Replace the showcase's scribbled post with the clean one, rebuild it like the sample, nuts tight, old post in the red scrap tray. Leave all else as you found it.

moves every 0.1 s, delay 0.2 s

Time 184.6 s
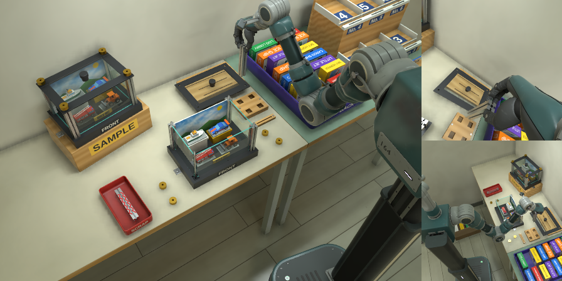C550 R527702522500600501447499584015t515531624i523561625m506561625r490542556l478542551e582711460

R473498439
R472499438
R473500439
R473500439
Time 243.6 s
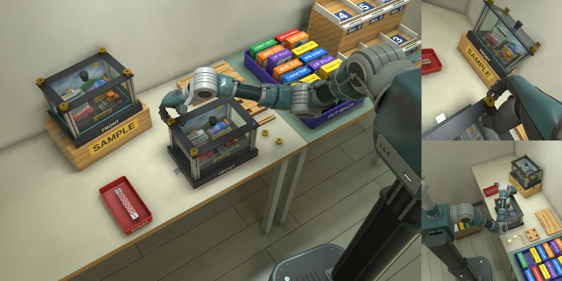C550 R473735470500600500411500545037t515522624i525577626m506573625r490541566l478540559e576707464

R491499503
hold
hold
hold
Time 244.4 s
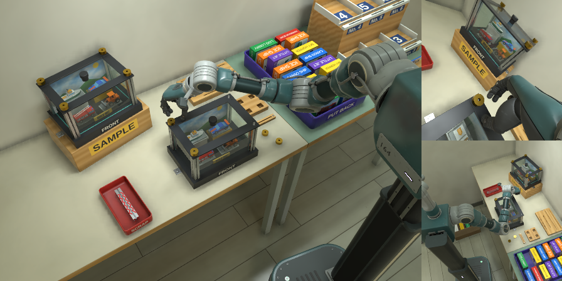C550 R471735474500600500411500545034t515522624i523571625m506572625r490541566l478540559e574706466

R481499481500500501500
R481499463
R497499460
R513498471
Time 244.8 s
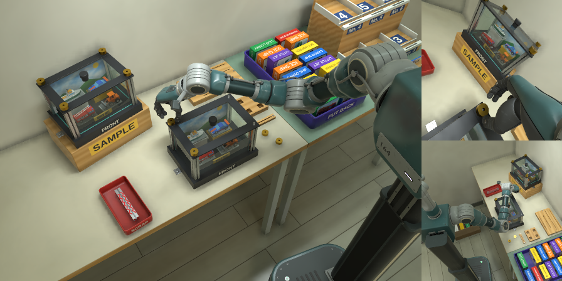C550 R465736467500600500411500545039t511518624i523571625m506572625r490541566l478540559e567706462

R523500498
R521499521
R519500533
R517501535m498493498
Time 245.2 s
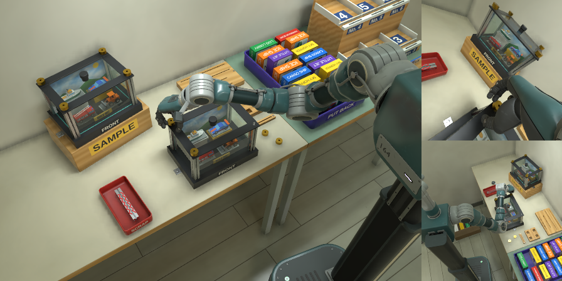C550 R470735462499600500411499545038t515522624i523571625m508578627r490541566l478540559e572708461

R502500526i499497500m499492498
R482499510i499494499m500498499
R471498484i500499500
R475499464m500501500
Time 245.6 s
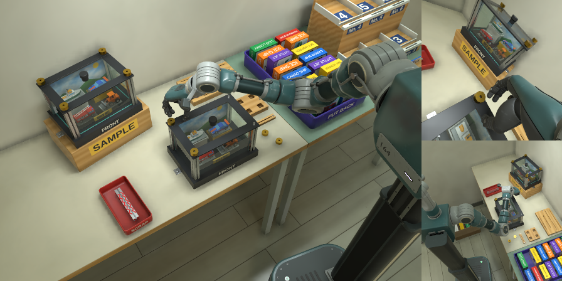C550 R470735474500600500411500545034t515522624i524572625m506571625r490541566l478540559e573706465

R495499461
R513498472
R523500498
R522500521
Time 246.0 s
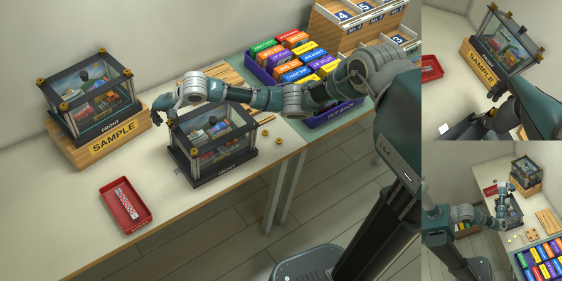C550 R466735460500600500411500545035t515522624i524572625m506571625r490541566l478540559e568708460

R519500532
R517501535m498493499e516492518
R502500526m499492499
R482499510i498493499m500498500
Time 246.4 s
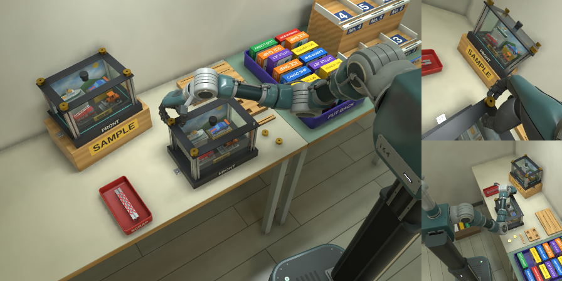C550 R473735470500600500411500545038t515522624i525577626m506573625r490541566l478540559e576707465

R471498484i500498500
R475499464i501500500m500501500
R495499461i500501500
R513498471i500501500
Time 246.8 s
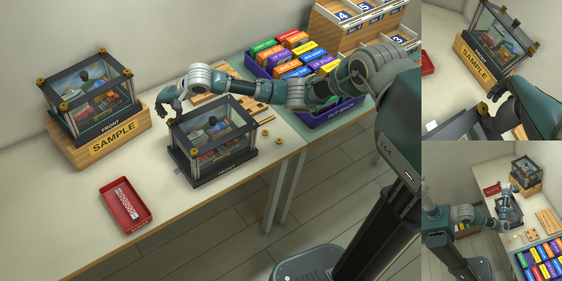C550 R465736467500600500411500546038t511518625i524571625m506571625r490541566l478540559e567706463

R523500498
R522499521
R519499533
R518501535
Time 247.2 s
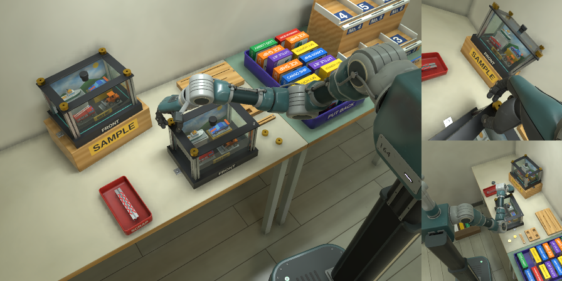C550 R470735462499600500411499545038t515522624i524572625m508578626r490541566l478540559e572708462

R509501525m499493499
R495499510500498500500i498494499m500498500
R485499490500486500500
R484501477501475500500i500499500m500501500
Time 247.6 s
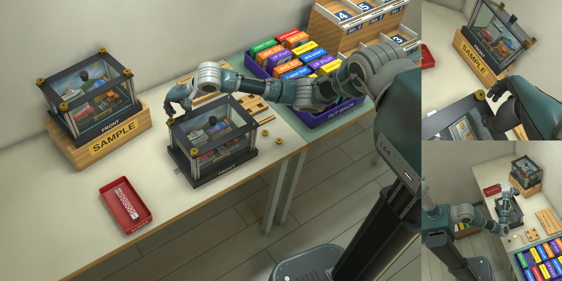C550 R472735473500600500409500543034t515522624i523571625m506571625r490541566l478540559e576706467

R491500482501480500500
Ri501501500
hold
R502499499
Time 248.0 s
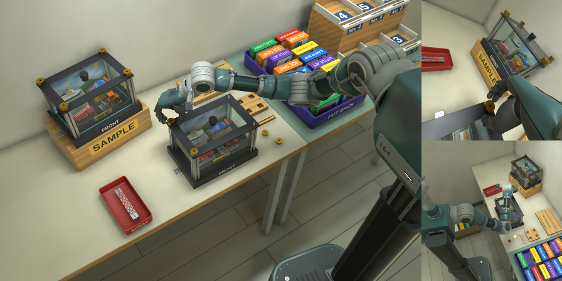C550 R468736467500600500402500521034t515522624i524571625m506572625r490541566l478540559e573703469

Rt500503500i500498500m500497500
R501500499500499500500t500508500i500492500m500492500
Ri500491500m500492500
R502499499500498500500t500508499i499497500m500497499r500500499
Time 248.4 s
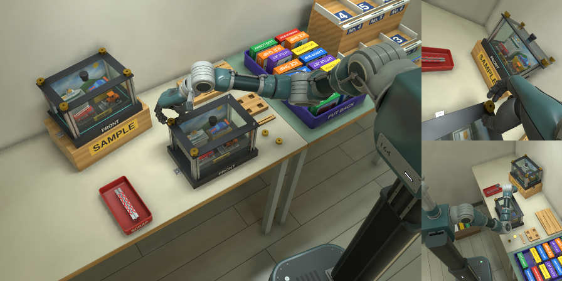C550 R468736467500600500402500521029t515525624i524569625m506569625r490541566l478540559e573703469

Rt501517495i498494498m500493497r500500497l501500498
R502499499500500501500t502525490i498490496m500489494
R501499499500504501500t502522491i499489496m500488495r500500497l501500497
R501498500500516500500t501519493m500488496r500500497
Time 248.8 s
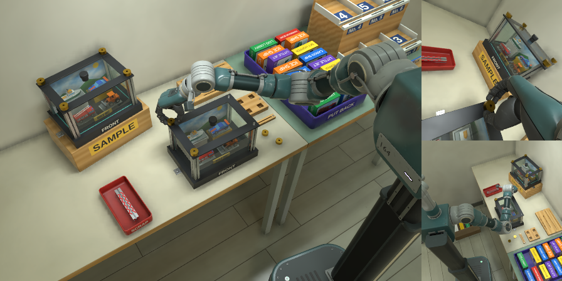C550 R468736467500600500402500520018t516532624i523565625m506565625r490541564l479540558e573703469

R501498500499529500500t501517494i499491497m500489496l500500498
R501498500500535500500i498491498r500500497l500500498
R501498500500535500500t505521492i498491497m499487495l500500498
R502498501500529500500t507524491i498490497m498486494r500500497l500501498
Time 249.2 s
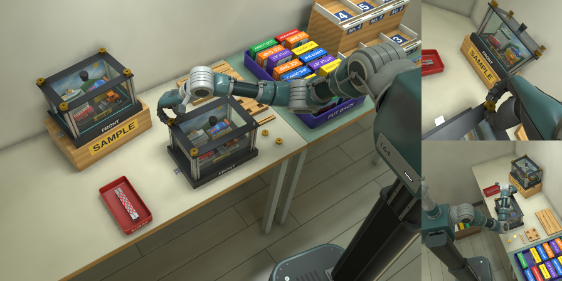C550 R468736467500600499414500551017t512532623i524563624m507566625r490540561l479540555e570708461

R502498501500521500500t509527489i498489496m498484493l500501498
R502498501500511500500t510527489r500501498l500501498
Rr500501498l500501498
R502498501501501500500t511527489
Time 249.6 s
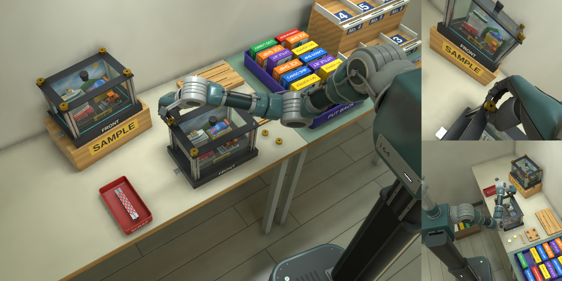C550 R468736467499600499434500575016t511532623i524562624m506565625r490540558l478541553e566710454

hold
Rt511527489r499501499
Rt509521493i498492498m500488496
R502498501500501499500t503507498i499497499m500496499r500501500
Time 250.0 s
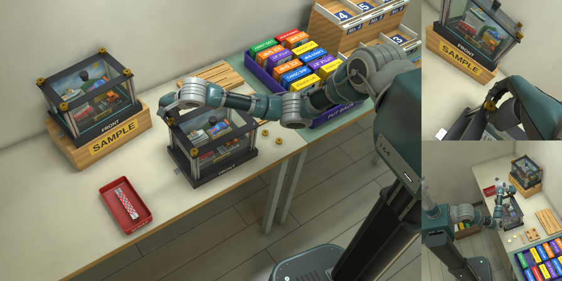C550 R468736467499600500434500575016t511532623i525562624m506565625r490541557l478541551e565710454

Rt499500500i500501500m500501500r501499500
R502498501500501500500t499499500
Rt500499500i500502500m500502500
R502497500t500498500i500502500m500503500
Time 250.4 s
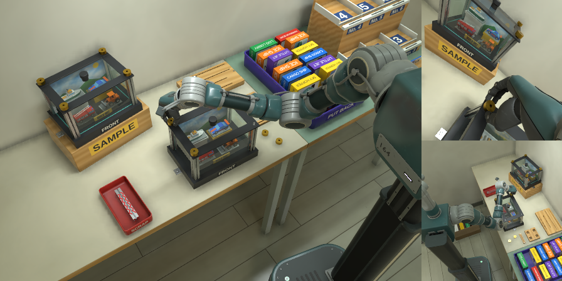C550 R468736467500600500435500576020t511530624i525564625m506566625r491541556l478542551e565710454

R502494500t501493500i500505500m500506500r500500502l500499501
R503485500500499500500t503487500i500513500m500511500
R507477500500498500500t503483500i499517500m500515500r499499506l501498505e499495510
R519476503500494500500t503486500r499499504l500499504
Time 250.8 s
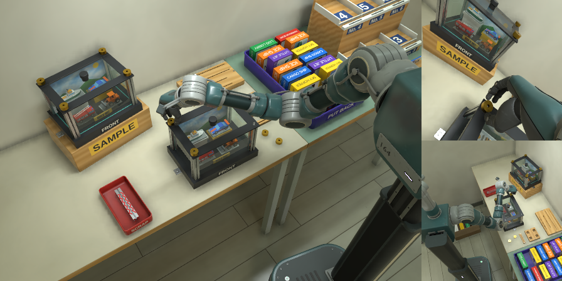C550 R469733468500600500435500576033t512524624i525570625m506572625r491541558l478541552e565710454

R533481507500489500500i499507500l500499503
R548489512500483500500r500500502l500500502
R558496515500479500500r500500502
R564500516500477500500r500500502l501500502
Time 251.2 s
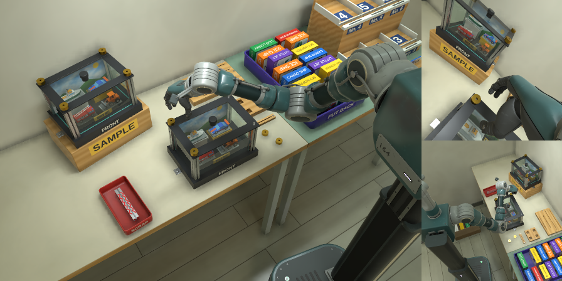C550 R480725470500600500425500566059t515510624i524584625m506584625r490540562l478539556e576709462

R564500516501477500500r500500502
R564500516501477500500r500500502l500500502
R563500516500477500500l500500502
R564501516500477499500r500500501
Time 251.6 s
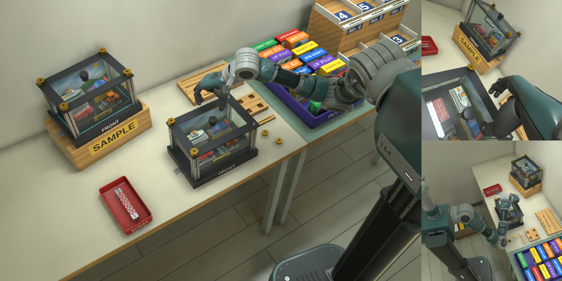C550 R507725478499600500407499538059t515510624i524584625m506584625r490540565l479539558e607706468

R564502515500477499500
R563505515500477500500
R560511515500478500500e547480481
R552524514500481500500e531493475
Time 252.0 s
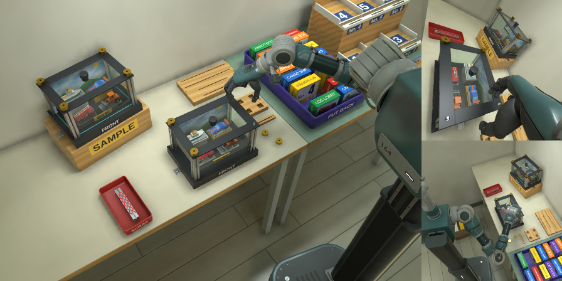C550 R534726485499600500400499505059t515510624i524584625m506584625r490540566l478539560e636693466

R541539510499484500500e519499478
R526552506500489499500e507505484
R513560502500494499500e498511488
R504561499e492512493
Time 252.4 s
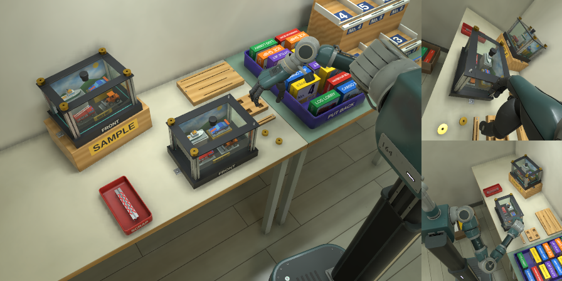C550 R552740490499600499401499483059t515510624i524584625m506584625r490540566l478539560e646692457

R500556499e489513495
R499543499501500500500
R499529498
R499514498
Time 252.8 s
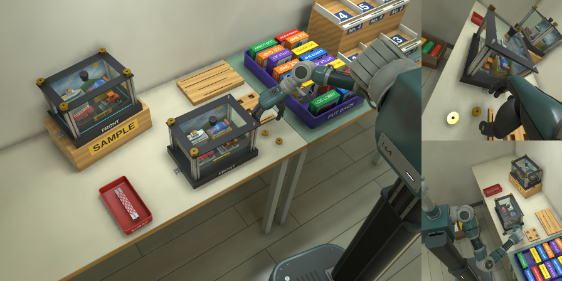C550 R553765490500600499402500481059t515510624i524584625m506584625r490540566l478539560e642697454

hold
hold
hold
R500500499
R500501499t500504500i500496500m500497500
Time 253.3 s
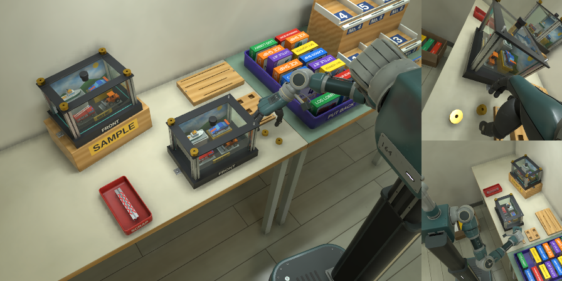C550 R553767490500600500402500481059t515510624i524584625m506584625r490540566l478539560e641699453

R499508500t500510500i500491500m500492500
R497516501t500513500i500487500m500488500
R497519501t500512500i500488500m500488500
R498518500t500510500i500489500m500488500
R499514499t500508500i500489500m500488500
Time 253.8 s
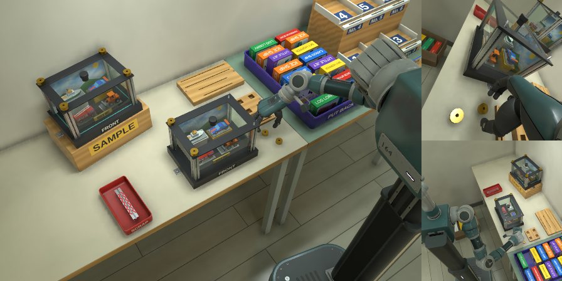C550 R553772491500600500402500481040t515520624i524574625m506575625r490540566l478539560e639700453

R500510499t500508500i500496500m500495500
R500505498t500507500i500496500m500495500
R500503498t501500500i499499500m500499500
Rt502505498i499494498m500496498r500501498l501500498
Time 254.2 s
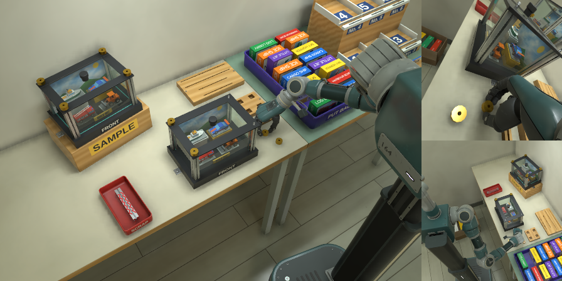C550 R553777491500600500402500481020t514529624i524565625m506563625r490540566l478539560e637702452

Rt502511496i498491497m500494497r500500497
Rt502513496m500494497l501500497
Rt502515496i498491498m500494498r500500497
Rr500500497l501500497
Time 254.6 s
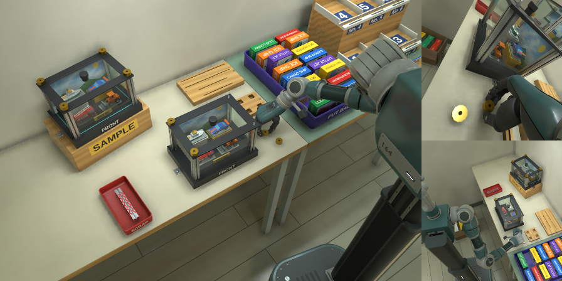C550 R553777491500600500402500481018t515529623i524563625m506561624r490540564l479539558e637702452

hold
R499501499i499491497r500500497l500500498
R499499499l500500498
R499488499
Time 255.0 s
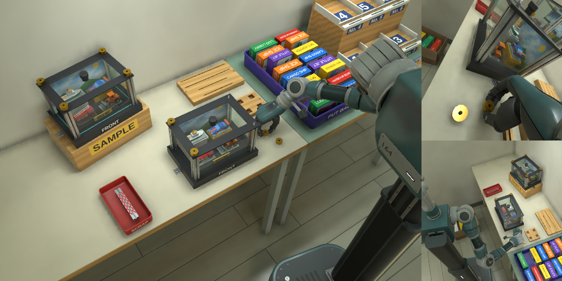C550 R553777491500600500402500481018t514529624i523563625m506560624r490540561l480539555e637702452

R500473498t502512497i499492498m500497499r500501498l500501498
R501455498t502510498i499493499m500498500
R501441499
R500433499t502511497i498492498m500497499r499501499l500501499
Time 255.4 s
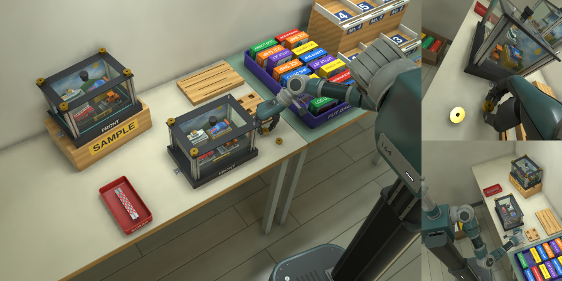C550 R553770491500600500402500481018t515529624i524563625m506560624r490540558l479540553e641698454

R498432499t502513497i498491497m500495498e511479515
R490436500500498500500t502514495i498490496r500501499l500501499e501483520
R479443503500496500500t502514496r500501499e484497523
R462459507500494499500e465505532
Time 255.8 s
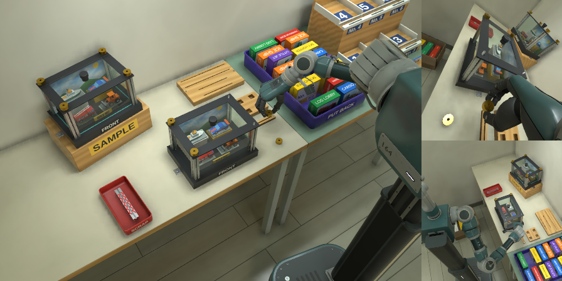C550 R552743491500600500402500481018t515529624i524563626m506560625r490541557l478541552e646690460

R447475510500493500500r500502499
R439488513500492500500
R440495512500492500500
R453498509500493500500
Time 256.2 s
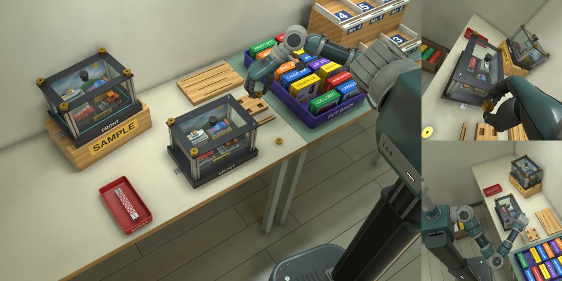C550 R535727495500600500404500472017t515529624i524563625m506560625r490543556l478542551e628690475

R469499505500495500500
R485499501
R496499499501500501500t502512497i499492498m500497499
Rt502509498i499493498m500498499
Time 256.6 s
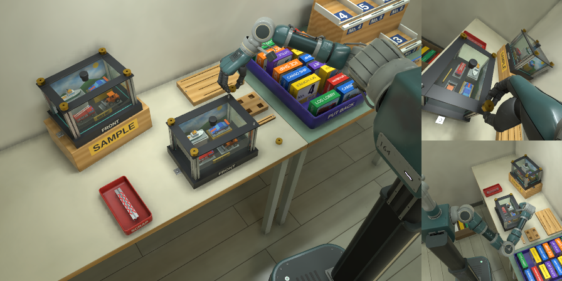C550 R517727499501600499407500464017t515529624i524563625m506560625r490543556l478542551e614689483

R501500499
hold
hold
R499500499
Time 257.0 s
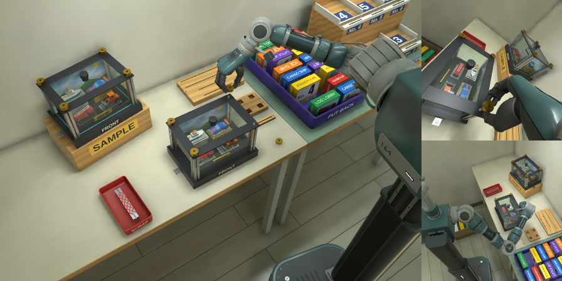C550 R517727499500600500407500464018t515529624i524563625m506561625r490543556l478542551e614689482

R499500499
hold
hold
R500506499498500499500
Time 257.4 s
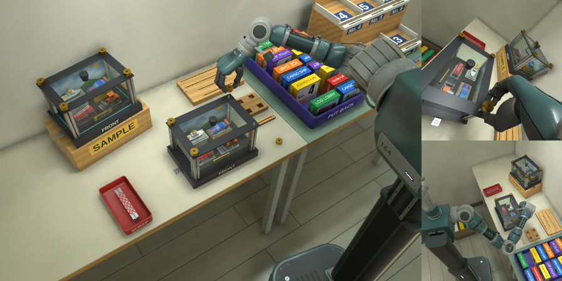C550 R516727499500600500407500464018t515529624i524563625m506561625r490543556l478542551e614689482

R500512500497500499500
R500514500
R500512500
R500508499
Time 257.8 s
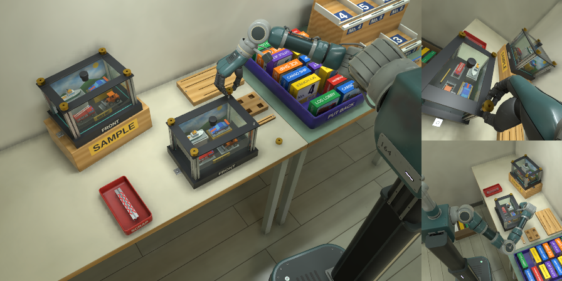C550 R516731499501600497407500464018t515529624i524563625m506561625r490543556l478542551e613690482

R500505499
R499502500
R499500501
R498499500
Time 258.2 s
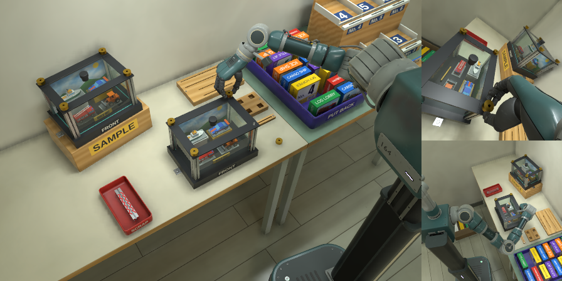C550 R516734499501600497407500464018t515529624i524563625m506561625r490543556l478542551e613691481

R498500499
R499500498
R500500497t500511497i499492498
R500501497t500513496
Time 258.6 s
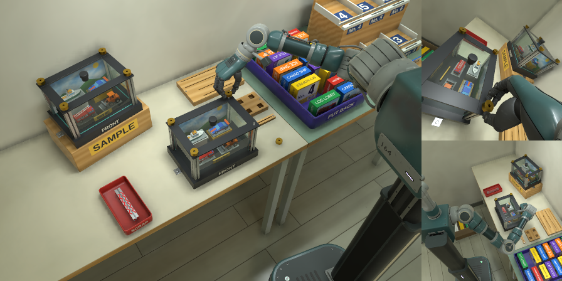C550 R516734499501600497407500464018t516529624i524563625m506560625r490543556l478542551e612691481

R501502499t500510498i499493498m500499500
R500502500
R500502499t502510498m500496498
R499501499t502510497
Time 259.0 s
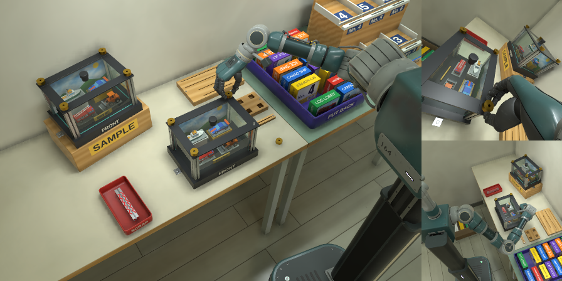C550 R516735499501600497407500464018t514529624i525563625m506560625r490543556l478542551e612691481

Rt502512496i498492497
Rt502514495i498491497m500496498
Rt502515495
Rt502511497i499493498m500497499
Rt501504500i500498500m500499500
R500500499500501500500t500499500i500501500m500501500
Rt500499500i500501500m500502500
Rt500498500i500502500m500502500
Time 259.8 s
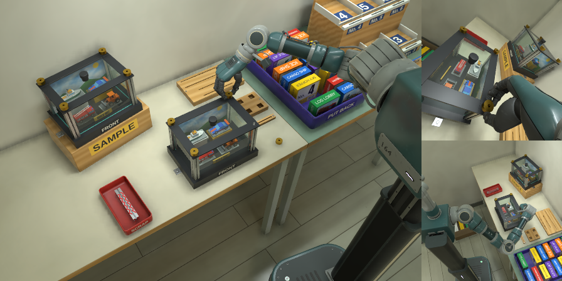C550 R516735499501600497407500464019t514528624i525563625m507560624r490543556l478542551e612692481

Rt500498500i500502500m500503500
Rt500494500i499507500m500508500r500499501l500499501
R500499500501500500500m500509501r500499502l500499504
R499499503502499501500t501497500r500498506l500499503
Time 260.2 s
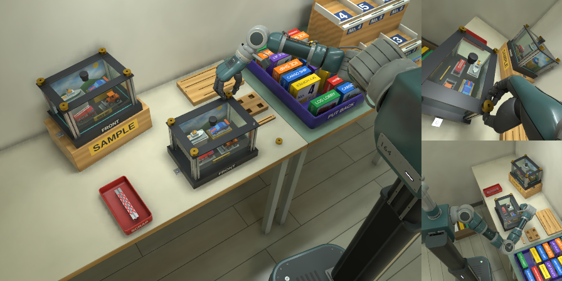C550 R516735499501600497406500465025t514525624i525566625m507564624r490543556l478541551e612692481

R496499511502499501500m500504501r500499504l501499506
R493499518r500498506
R494499514r500499505
Rl500500502
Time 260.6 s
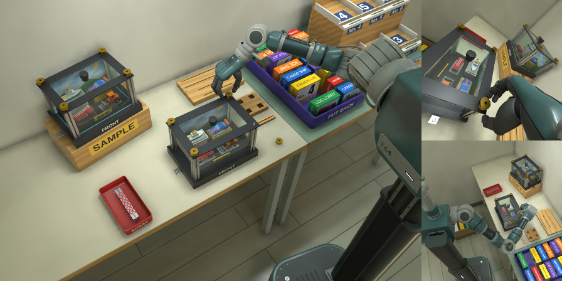C550 R514735504500600499407500464034t515522624i524571625m507571625r490541561l479540557e610691482

hold
Rr500500501
Rl500499501
hold
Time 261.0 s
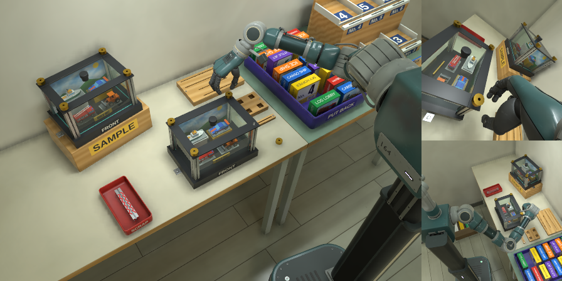C550 R514735505500600499407500464034t515522624i524571625m507571625r490540565l478540559e609690483

R496500496
R490500489501500500500
R493500476
R505501461
R523500464
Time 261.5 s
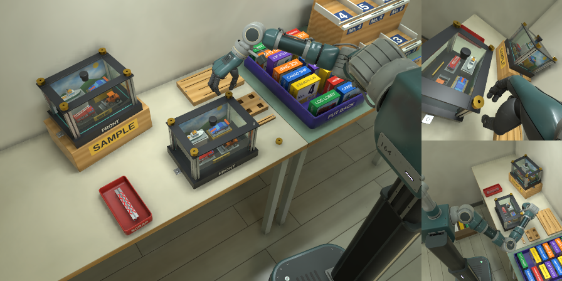C550 R511735503500600500407500464034t515522624i524571625m507571625r490540566l478539560e608691482

R538500479t509505501
R532499503500501500500t506507500
R511500523t501502500
R491501533
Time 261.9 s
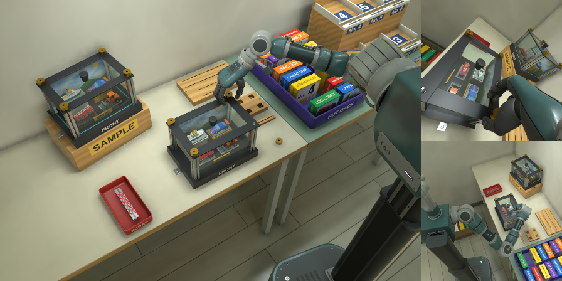C550 R522735492500600501407500464035t515521624i524571625m507571625r490540566l478539560e621692477

R482501539
R478502527m497489498
R473500503
R479498474m500499500
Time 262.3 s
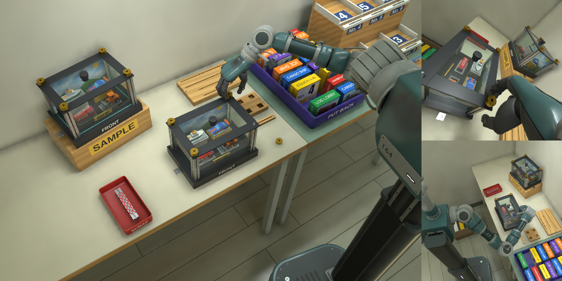C550 R518735504500600500407500464037t515522624i525576626m507573626r490540566l478539560e612690482

R498497456m500501500
R521499461
R537499479
R532499505t505506500
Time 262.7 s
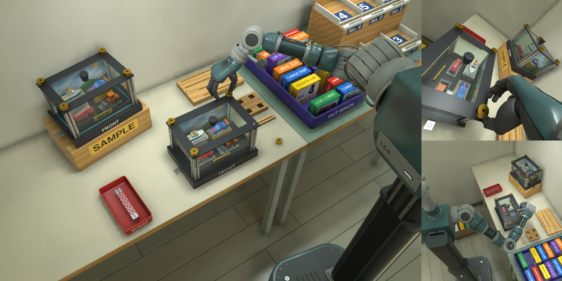C550 R514736496500600501407501464042t507515624i524572625m506571625r490540566l478539560e615692480

R511501524t501501500
R492501533
R484501539m498496499
R480502527m497488498
